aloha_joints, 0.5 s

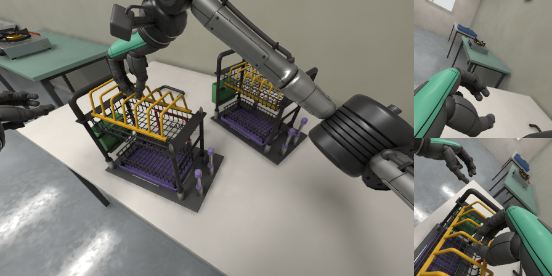R joints 88 5 -56 83 70 -76 1, 518 163 284, 5 12 -99, 38 92 13, 0, tips 15 39 124, 24 54 125, 6 54 125, -10 42 57, -21 39 53. L joints -3 29 25 140 8 -58 94, 509 389 257, 89 -27 -37, -36 -92 -19, 31, tips 15 -24 124, 24 -69 125, 6 -70 125, -10 -41 66, -22 -39 60. Torso joints 197. Base. Head 0 34. Camera 167 0 486, 71 0 -71, 0 -100 0
[-0.048, 0.498, 0.444, 2.437, 0.147, -1.006, 1.634, 0.32, 0.015, -0.024, 0.124, 0.024, -0.069, 0.125, 0.006, -0.070, 0.125, -0.010, -0.041, 0.066, -0.022, -0.039, 0.060, 1.544, 0.084, -0.974, 1.441, 1.226, -1.319, 0.019, 0.00, 0.015, 0.039, 0.124, 0.024, 0.054, 0.125, 0.006, 0.054, 0.125, -0.010, 0.042, 0.057, -0.021, 0.039, 0.053, 0.197, 0.000, 0.000, 0.000, 0.000, 0.601]

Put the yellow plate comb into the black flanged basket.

[-0.049, 0.498, 0.445, 2.438, 0.147, -1.006, 1.634, 0.31, 0.015, -0.024, 0.124, 0.024, -0.069, 0.125, 0.006, -0.070, 0.125, -0.010, -0.041, 0.066, -0.021, -0.039, 0.060, 1.498, 0.099, -0.986, 1.464, 1.215, -1.291, 0.010, 0.00, 0.017, 0.056, 0.118, 0.022, 0.046, 0.122, 0.005, 0.045, 0.121, -0.010, 0.042, 0.056, -0.020, 0.039, 0.054, 0.197, 0.000, 0.000, 0.000, -0.001, 0.601]
